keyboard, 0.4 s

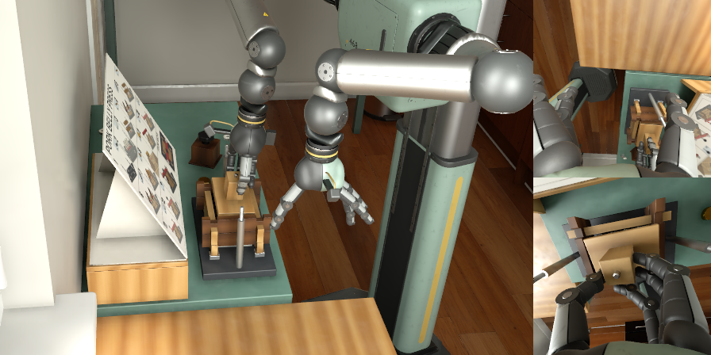R -2 919 1385, -10 99 -2, -7 2 100, 35, tips 0 -28 145, 23 22 145, 0 25 146, -23 -8 140. L 142 855 1163, 0 100 0, -99 0 -17, 126, tips 0 76 145, 23 -102 129, 0 -74 147, -23 -102 129. Base. Camera 1078, 3 55 84, 100 -6 0

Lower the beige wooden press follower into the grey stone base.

R> d1 f7 x15
